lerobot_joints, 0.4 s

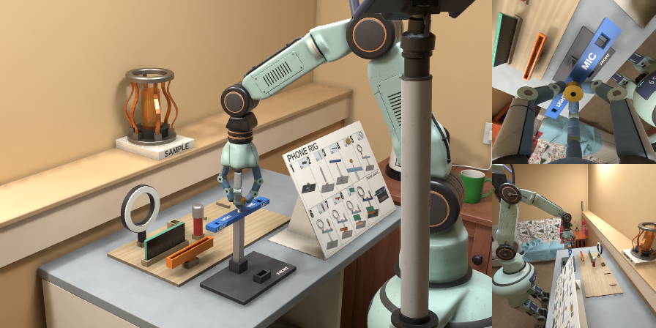R joints -13 13 108 -1 54 -168, 431 101 1070, 0 0 -100, -100 -3 0, 26, tips 0 -22 146, 18 11 146, -17 9 146. Torso joints 307. Base. Camera -494 1313 1719, 56 -75 -34, -80 -60 1
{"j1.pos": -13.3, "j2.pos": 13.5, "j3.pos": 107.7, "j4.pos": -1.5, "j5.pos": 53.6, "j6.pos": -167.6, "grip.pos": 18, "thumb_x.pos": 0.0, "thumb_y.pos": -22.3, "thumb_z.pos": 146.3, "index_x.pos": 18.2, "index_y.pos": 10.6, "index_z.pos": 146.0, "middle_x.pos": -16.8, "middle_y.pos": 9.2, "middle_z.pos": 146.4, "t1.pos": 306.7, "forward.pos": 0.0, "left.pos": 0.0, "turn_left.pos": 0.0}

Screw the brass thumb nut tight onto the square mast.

{"j1.pos": -13.3, "j2.pos": 14.5, "j3.pos": 107.9, "j4.pos": -1.5, "j5.pos": 52.8, "j6.pos": -167.6, "grip.pos": 8, "thumb_x.pos": 0.0, "thumb_y.pos": -9.3, "thumb_z.pos": 140.3, "index_x.pos": 4.2, "index_y.pos": 1.6, "index_z.pos": 139.0, "middle_x.pos": -0.8, "middle_y.pos": 2.2, "middle_z.pos": 138.3, "t1.pos": 306.7, "forward.pos": 0.0, "left.pos": 0.0, "turn_left.pos": 0.0}
